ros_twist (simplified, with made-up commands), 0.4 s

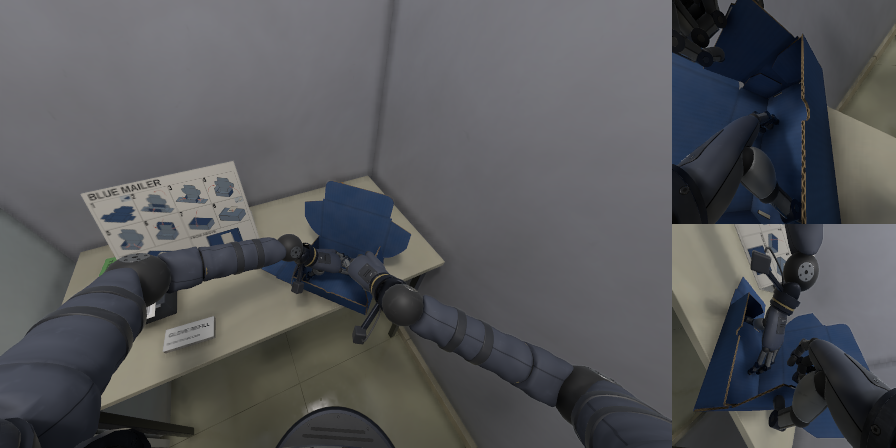R 482 -53 128, 48 -17 -86, 64 74 21, 31, tips 16 15 108, 16 79 108, 6 43 74, -10 40 66, -21 39 59. L 548 45 6, 18 1 -98, -14 99 -1, 96, tips 15 26 115, 21 -120 115, 4 -120 116, -12 -120 113, -28 -117 93. Base. Camera 129 4 703, 69 4 -73, 5 -100 0

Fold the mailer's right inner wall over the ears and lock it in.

right_twist: {linear: {x: -0.004, y: -0.008, z: -0.001}, angular: {x: 0.01, y: -0.01, z: 0.00}}
right_gripper: {position: 0.030}
right_thumb: {thumb_x: 0.000, thumb_y: 0.000, thumb_z: 0.000}
right_index: {index_x: 0.000, index_y: 0.000, index_z: 0.000}
right_middle: {middle_x: 0.000, middle_y: 0.000, middle_z: 0.000}
right_ring: {ring_x: 0.000, ring_y: 0.000, ring_z: 0.000}
right_little: {little_x: 0.000, little_y: 0.000, little_z: 0.000}
left_twist: {linear: {x: 0.000, y: 0.000, z: 0.000}, angular: {x: 0.00, y: 0.00, z: 0.00}}
left_gripper: {position: 0.096}
left_thumb: {thumb_x: 0.000, thumb_y: 0.000, thumb_z: 0.000}
left_index: {index_x: 0.000, index_y: 0.000, index_z: 0.000}
left_middle: {middle_x: 0.000, middle_y: 0.000, middle_z: 0.000}
left_ring: {ring_x: 0.000, ring_y: 0.000, ring_z: 0.000}
left_little: {little_x: 0.000, little_y: 0.000, little_z: 0.000}
cmd_vel: {linear: {x: 0.000, y: 0.000}, angular: {z: 0.000}}
